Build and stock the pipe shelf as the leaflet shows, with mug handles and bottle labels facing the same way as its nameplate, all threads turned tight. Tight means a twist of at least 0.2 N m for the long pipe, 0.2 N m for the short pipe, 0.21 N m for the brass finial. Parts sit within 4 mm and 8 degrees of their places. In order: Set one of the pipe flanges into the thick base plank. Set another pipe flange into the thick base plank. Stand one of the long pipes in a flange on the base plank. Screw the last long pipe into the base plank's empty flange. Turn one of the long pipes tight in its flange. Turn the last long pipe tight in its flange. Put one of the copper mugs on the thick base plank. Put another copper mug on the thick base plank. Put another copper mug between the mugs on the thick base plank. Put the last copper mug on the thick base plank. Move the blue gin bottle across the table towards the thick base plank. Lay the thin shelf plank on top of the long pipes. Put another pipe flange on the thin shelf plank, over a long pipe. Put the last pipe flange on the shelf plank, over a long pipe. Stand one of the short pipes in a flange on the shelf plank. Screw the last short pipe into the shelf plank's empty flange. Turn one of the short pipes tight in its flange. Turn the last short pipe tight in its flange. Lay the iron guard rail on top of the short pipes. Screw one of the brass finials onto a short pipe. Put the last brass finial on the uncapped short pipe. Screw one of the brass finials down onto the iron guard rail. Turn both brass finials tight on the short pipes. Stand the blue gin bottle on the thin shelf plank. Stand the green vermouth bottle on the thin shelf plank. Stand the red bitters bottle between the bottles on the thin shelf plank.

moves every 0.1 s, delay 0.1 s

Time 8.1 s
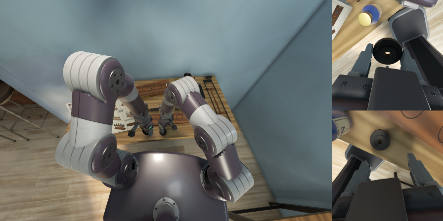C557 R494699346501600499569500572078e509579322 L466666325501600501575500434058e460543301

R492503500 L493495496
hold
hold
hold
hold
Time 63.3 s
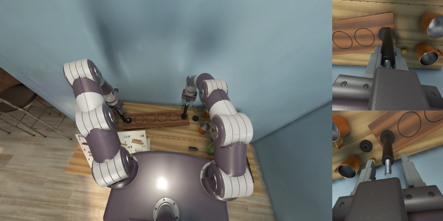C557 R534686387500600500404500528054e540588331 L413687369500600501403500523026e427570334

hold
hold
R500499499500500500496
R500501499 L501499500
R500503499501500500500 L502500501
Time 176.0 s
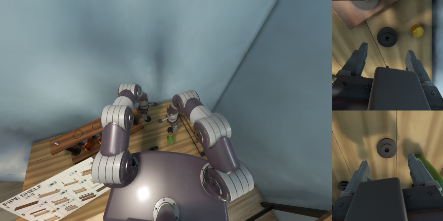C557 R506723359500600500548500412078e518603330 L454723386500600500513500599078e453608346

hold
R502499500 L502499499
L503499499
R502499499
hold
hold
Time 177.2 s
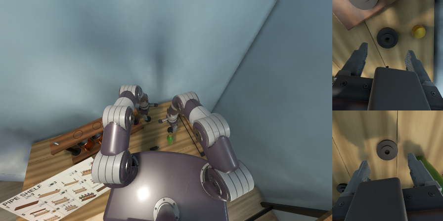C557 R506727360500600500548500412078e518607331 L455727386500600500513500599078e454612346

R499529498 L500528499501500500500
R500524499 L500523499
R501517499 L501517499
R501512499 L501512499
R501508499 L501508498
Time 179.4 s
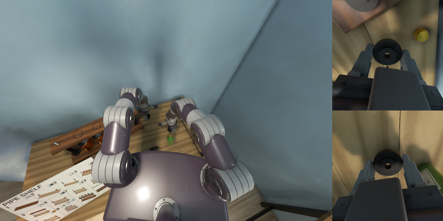C557 R505734359501600501548500412057e517616330 L454727386500600501510499599058e453614346

R503468504 L497445497500488500500
R504464507500502500500 L497443496500487500500
R505463508 L496442496499487500500
R505462509499502500500 L495443496499487500500
R506462509 L492444495499487500500
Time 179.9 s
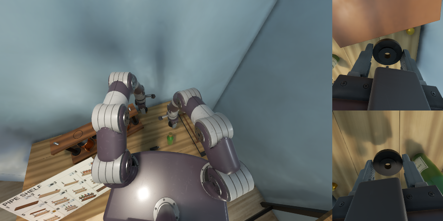C557 R507717363500600501545500411057e519600330 L452699384500600501489499599058e452588342

R506461510500502500500 L484447492499490500500
R505462509 L476453488499495500500
R505461509500502500500 L465462485499501500500
R505462509 L456472482499506501500
R505462510500502500500 L451481481500508501500
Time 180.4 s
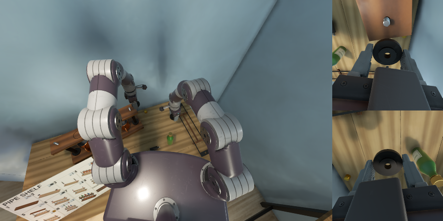C557 R509697368500600500542500409057e523585328 L440676379501600500480500598058e446568332

R505463510 L449487480500506501500
R505465509500502499500 L449492480499500501500
R505468507 L447496480499494501500
R504474506499501500500 L448499481500491501500
R504479504 L447501481500490501500
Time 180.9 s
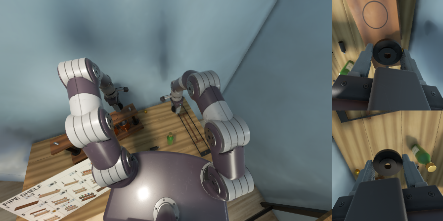C557 R511679373501600500540500408057e526574325 L413672369500600500481500598058e432563325

R503485503500501500500 L447502481500490501500
R502491501 L449503481500491501500
R501495500 L454502482500491501500
L461501485500493501500
L472500490500495501500
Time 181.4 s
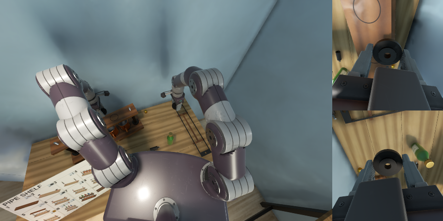C557 R512674374501600500539500408057e528571324 L388673361500600500465500594058e417566321

L484500493500497501500
R502499499 L492498496500498501500
hold
hold
hold
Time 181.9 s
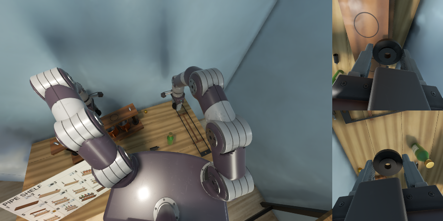C557 R512674375501600500539500408057e528571324 L381674359500600500462500592058e413568319

hold
hold
R501499498
hold
hold
R501498498
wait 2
B501501503
B503504514
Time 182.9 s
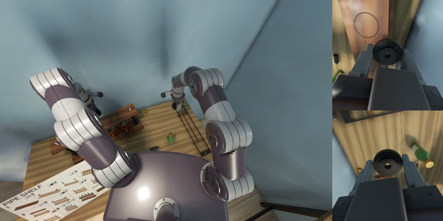C557 R512674374501600500539500408057e528571324 L381674359500600500462500592058e413568319

L501499499 B506509530
B510514546
R498499500 B512519558
B514521566
B515523571
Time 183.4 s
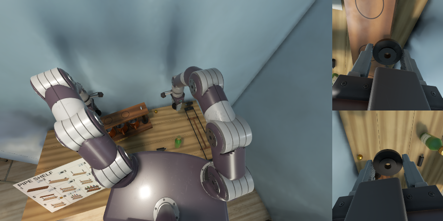C557 R512674374501600500539500408057e530571322 L381674359499600500462500592058e415568320

B515523574
B514522570
B513520564
B511517553
B508512540
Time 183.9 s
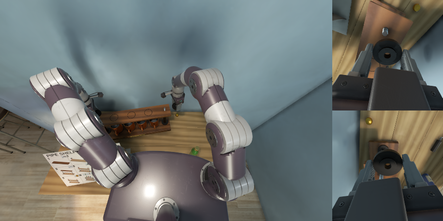C557 R513674374501600500539500408057e530571322 L381674358500600500462500592058e415568320

B505507524
hold
hold
hold
hold
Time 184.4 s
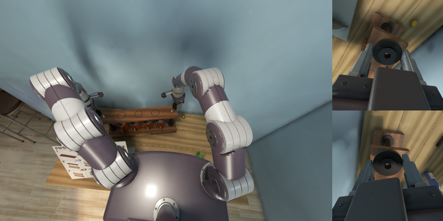C557 R513674374501600500539500408057e528571324 L381674358500600500462500592058e413568319

hold
hold
hold
hold
R497501497 L506500499
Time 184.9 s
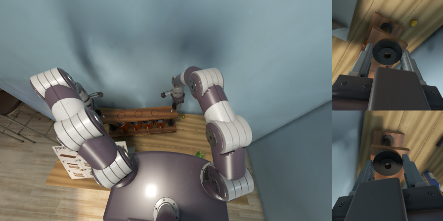C557 R513674374501600500539500408057e528571324 L381674359500600500462500592058e413568319

R491504495 L510503501
R486507494 L514506502
R484508493 L515508503501500499500
R488508494 L512507501
R494507496 L507506500
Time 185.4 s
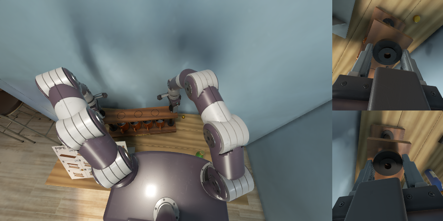C557 R506678372501600500539499408057e524573324 L386678360500600500462500592058e415569321

R498507497 L503506499
R500506498 L502505499
R501503499 L501502499
hold
hold
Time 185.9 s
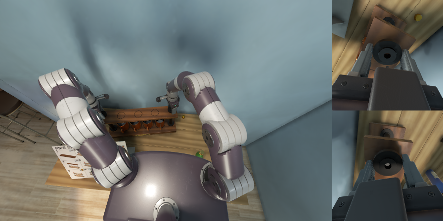C557 R505681372501600500539500408057e522575325 L387680360500600501462500592058e414571322

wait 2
R500502499
R500505500
R500508500
R500509500
R500509499
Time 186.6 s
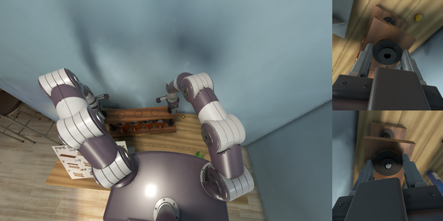C557 R505684372501600500539499408057e522577326 L387680360500600500462500592058e414571322

R500506499
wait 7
L501501498
hold
L500500499
hold
L500501500
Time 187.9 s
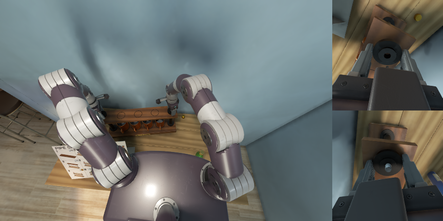C557 R504686372501600500539500408057e522579327 L387680360500600501462500592058e414571322

L501501500
L501500500
L502500500
hold
L503500499
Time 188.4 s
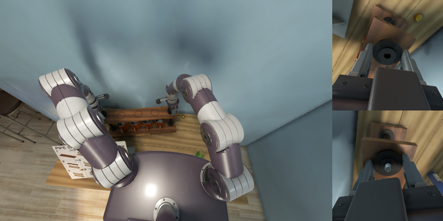C557 R505686372501600500539500408057e522579327 L387680361500600500462500592058e414571323

L502501498
L502501497
L501500496
L500501495
L499501496
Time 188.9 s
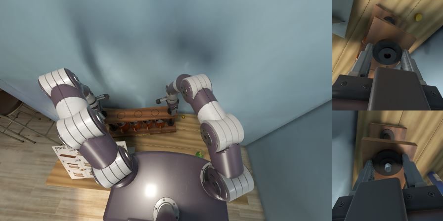C557 R504686372501600500539500408057e522579327 L387680360500600501462499592058e414571322

L499500497
L499501498
L498501499
L499501500
L499500501
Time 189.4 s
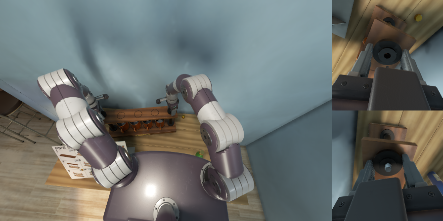C557 R504686372501600500539500408057e521579327 L386680360501600501462500592058e414571322

L500499499
hold
L501500498
L501501499
L501501499
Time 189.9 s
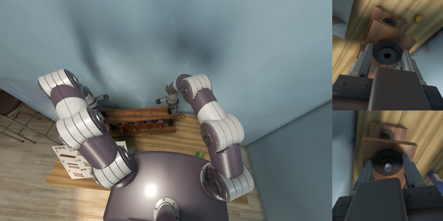C557 R504686372501600500539500408057e522579326 L387681360501600501462500592058e414571322

L501501499
L501501499500500499500
L501501499
L501501499
L501501499501500500500
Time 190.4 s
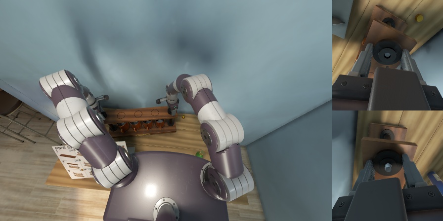C557 R505686372501600500539500408057e522579327 L387682360501600500462500592058e413573323

L501501499
hold
L501501499500500499500
L501501499
L501501499
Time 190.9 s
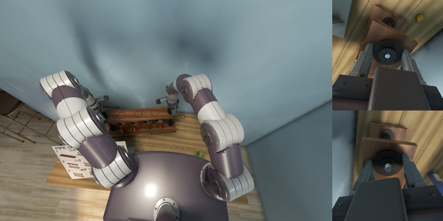C557 R505686372501600500539500408057e522579327 L387684360502600501462500592058e413573323

L501501499
L501501498
L501501498
L501501499
L501501499
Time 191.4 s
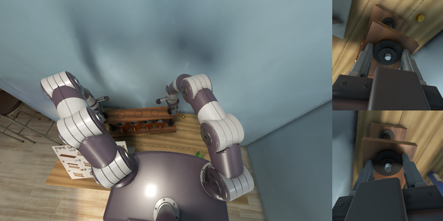C557 R505686372501600500539500408057e522579327 L387685360502600501462500592058e412574323

L501501499501500499500
L501501499
L501501499
L501500499
L501501499
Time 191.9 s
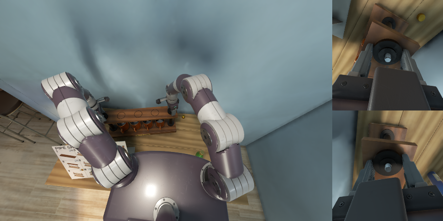C557 R505686372501600500539500408057e522579327 L387686360503600502462500592058e412575323

hold
L501502499
L501502499500501499500
L501501499
hold
hold
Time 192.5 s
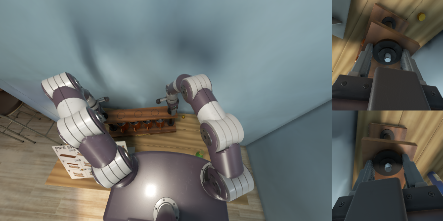C557 R504686372501600500539500408057e522579327 L387686360504600502462500593058e411576324

hold
R501499499 L501499499500500500500
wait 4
R501499499500500500512 L501499499500500500512
hold
hold
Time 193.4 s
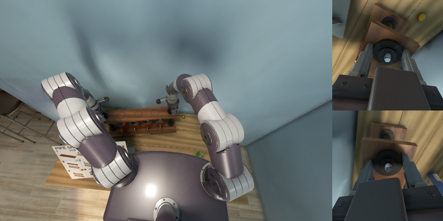C557 R505686372501600500539500408065e522579326 L387686360504600502462500593068e412576323

hold
R501498499 L501497499
R501495499 L501492499
R501489499 L503486498
R502479498 L511480496500502500500
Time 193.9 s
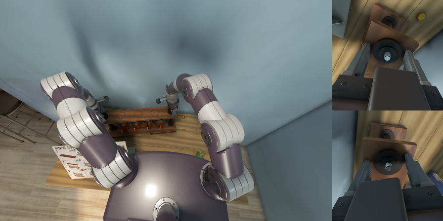C557 R505685372501600500539499408069e522579326 L387685360504600502462500593070e412575323

R507471498 L522478494500505501500
R519467497 L538486491500509501500
R530465496 L552496488500512501494
R535465496 L558501487500514501500
R537465496 L558502487500514501494
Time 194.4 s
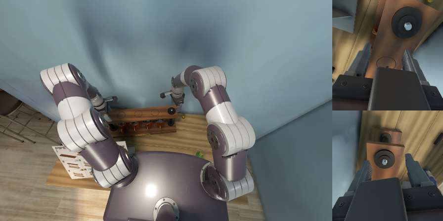C557 R513669371500600500539500408069e528568322 L405679356502600501476499597064e422565320

R537465495 L558503486499514500500
R537465495 L558503486499513500496
R537465495 L558502486500514500500
R536467495 L557502487500514500492
R531471496 L552502488500512500500
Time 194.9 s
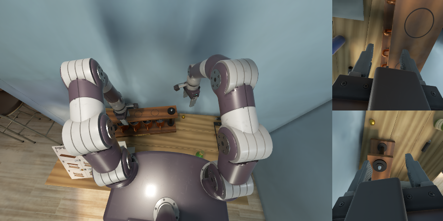C557 R532651370500600501539500408069e538555314 L434680350500600501501499600047e439560320

R525477497 L543502490499510500500
R517484498 L531501492499507499500
R510490498 L519501495500505499500
R504495498
L502500499
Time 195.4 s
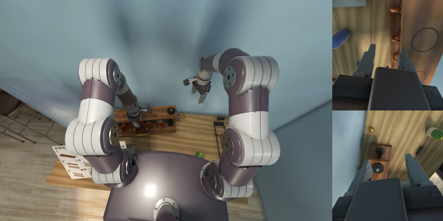C557 R541643369500600500539500408069e543550309 L450681346499600500515500599048e450559320

hold
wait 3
R500499499
hold
hold
B499500500
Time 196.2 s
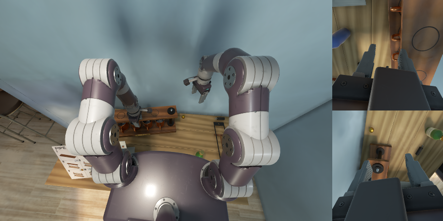C557 R541642369501600500539500408069e544550309 L451681346500600500515500599048e451559320

B492499500
B479496500
R500498496 B465494501
B453492501
B444490501
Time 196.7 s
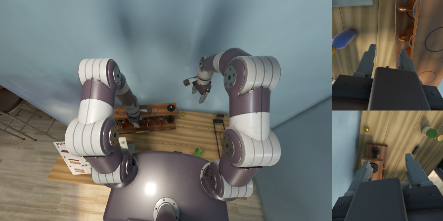C558 R541643367501600499539499408069e544550308 L450681344500600500515500599048e451559319

B439489501
L501499500 B439489501
B440490501
B447491501
B456493500
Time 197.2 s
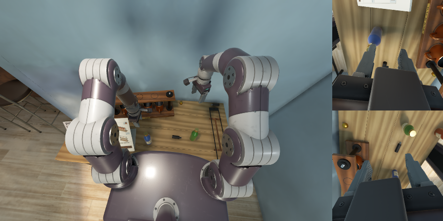C557 R541642369501600500539500408069e543550313 L450681347500600500515500599048e450559324

B468494500
B482497500
hold
hold
hold
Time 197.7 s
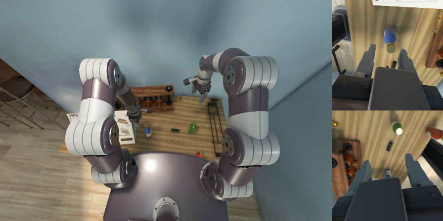C557 R541642370501600500539500408069e544550311 L450681347500600500515500599048e451559322

hold
hold
hold
hold
hold
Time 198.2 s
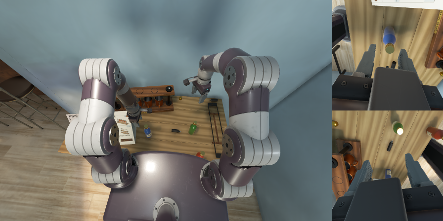C557 R541642369501600500539500408069e544550310 L451681346500600500515500599048e451559320

hold
L505502500
L510505500
L518509501
L526513504
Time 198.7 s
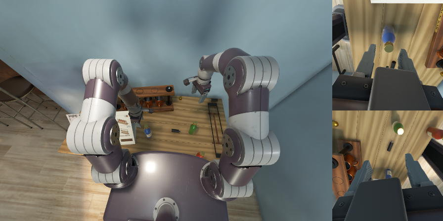C557 R541642369501600500539500408069e544550309 L453683346500600500515500599048e452560321

L536518507
L541521508
L545523508
L546524508
L546525508
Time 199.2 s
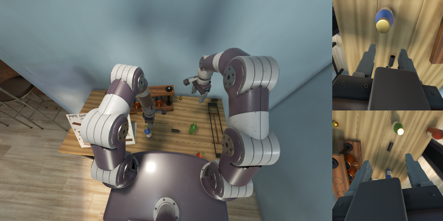C557 R541642369501600500539500408069e544550309 L473693350499600500515501599048e465569327

L545525508
L544527508
L542530507
L539532507
L536533506
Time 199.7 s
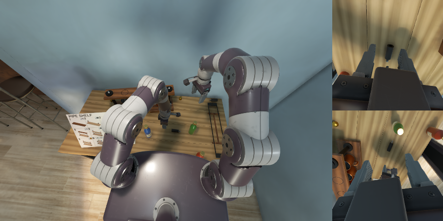C557 R541642369501600500539500408069e543550309 L495708355499600499515501599048e482585331

L531530505501499498500
L525525504
L517517503
L510510502
L505504501
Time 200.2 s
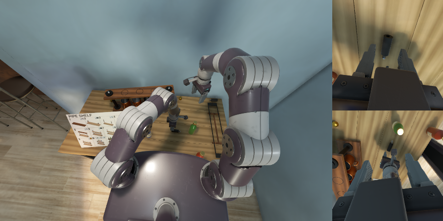C557 R541642369501600500539500408069e543550309 L508722358500600500514500599048e491601331

hold
hold
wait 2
L499500499
L498500499
hold
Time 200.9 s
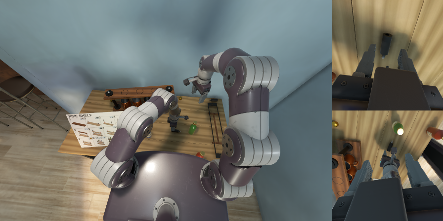C557 R541642369501600500539500408069e543550309 L509722358500600500514500599048e492603331

hold
hold
L499503499
L499508499
L500517499
L500525498
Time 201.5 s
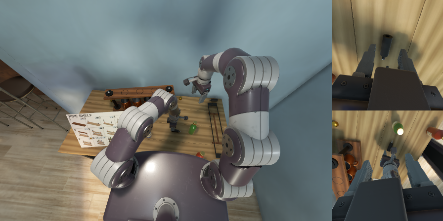C557 R541642369501600500539500408069e543550309 L509724358500600500514500599048e492605332

L500529498500500500500
L500528499
L500523499
L499517498
L499511499
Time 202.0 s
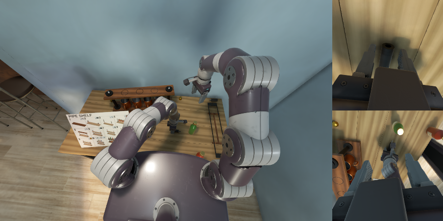C557 R541642369501600500539500408069e543550309 L509738357500600499514501599048e492618332

L499509499
hold
hold
L500499500
hold
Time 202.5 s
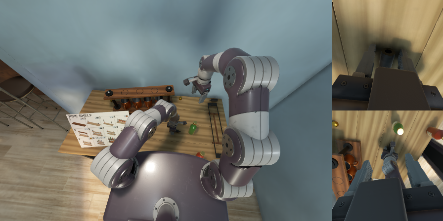C557 R541642369501600500539500408069e543550309 L509743358500600500514500599048e492622332

hold
L499499499500500500465
hold
hold
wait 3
R499501497500503501500 L500497499
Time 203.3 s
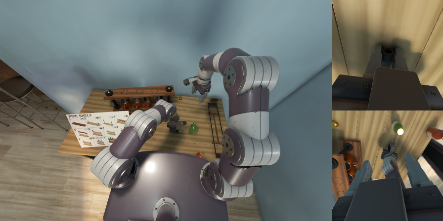C557 R541642369501600500539500408069e543550309 L509743358500600500514500599026e492623332

R499503496500507503500 L500494499
R498508495501514506500 L500488499
R498512493502520508497 L500483499
R498515491502527510500 L500478499
R498517490501531513496 L501474500500500499500
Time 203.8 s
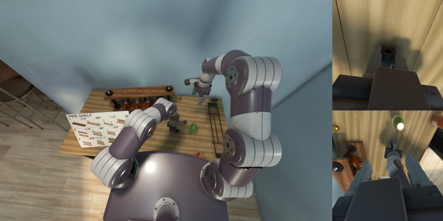C557 R541646367493600501521503402068e545550308 L509738357500600500514500599026e492618332

R498519489500533514500 L503472501500501495500
R498520489500533514497 L507470503501501489500
R497520489498533515500 L511468506502501483500
R497519489495533517496 L514465508504502479500
R498519489494532518500 L515463509505503476500
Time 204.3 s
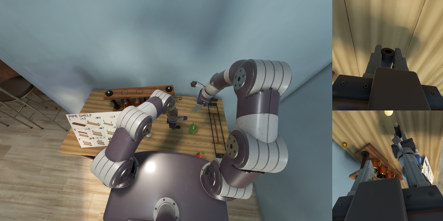C557 R540657362472595511462499407061e551552308 L512724359514599502515496599026e488604332

R498519490494531517497 L516463509505503475500
R498519489492531518500 L517462510505502474500
R498518489490530519497 L517462509505502475500
R498518490488528519500 L515464509505502477500
R498518490488527519495 L513467508505502480500
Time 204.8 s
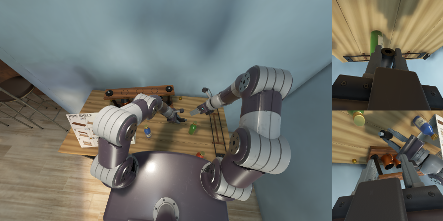C557 R539667357451585520423468445051e559559311 L521705364554584509514480597026e473600322

R498515491489523517500 L510473506504502483500
R499513492491519514500 L508478504503501486500
R499508494494514510500 L505486502502501491500e496502502
R499505496497509506500 L503491501501501494500e499500504
R499502498499504503500 L501495500e500500503
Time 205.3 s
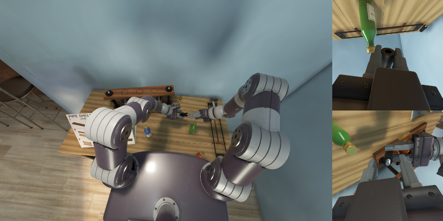C557 R539675354437573527422439484046e566568314 L526693367574566512510471595026e468601319

Le500500502
hold
R499499498
hold
hold
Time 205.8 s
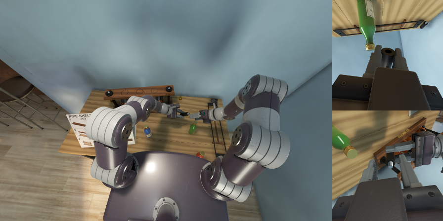C557 R539676353436572528423437488046e567569314 L527692367576564512509471595026e468601320

hold
R498499499
hold
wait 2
R498500502499500500497
R495502506
